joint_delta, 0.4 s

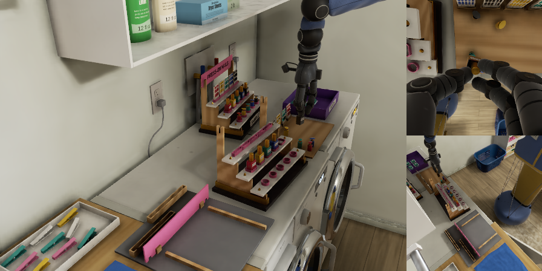R joints 114 47 -124 94 -73 12 -135, 813 -429 161, 2 -4 -100, -3 -100 4, 1, tips 0 -13 176, 15 14 178, -15 7 176. Torso joints 738. Camera 431 815 720, 48 -75 -46, -85 -53 -4

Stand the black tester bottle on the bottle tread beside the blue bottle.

R491429531529498504550499t500504498i500493497m500500500 T499
